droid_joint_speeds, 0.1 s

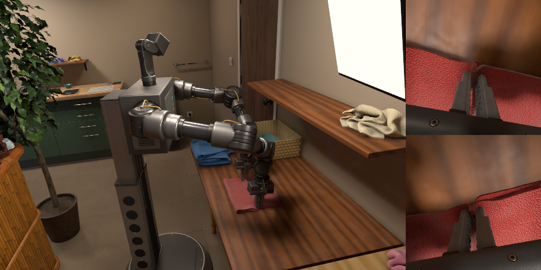R joints 85 17 -122 80 -59 4 54, 529 -187 18, -8 -2 -100, -98 -19 8, 9. L joints 84 0 -121 80 -58 4 92, 485 38 17, -8 -2 -100, 98 19 -9, 9. Torso joints 795. Base. Camera 354 -1197 822, -6 92 -40, 100 4 -6

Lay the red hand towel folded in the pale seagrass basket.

[0.14, 0.20, 0.12, 0.37, 0.01, -0.14, 0.12, 0.95, 0.15, 0.03, 0.09, 0.27, -0.14, -0.10, 0.21, 0.96, 0.001, 0.000, 0.000, 0.00]
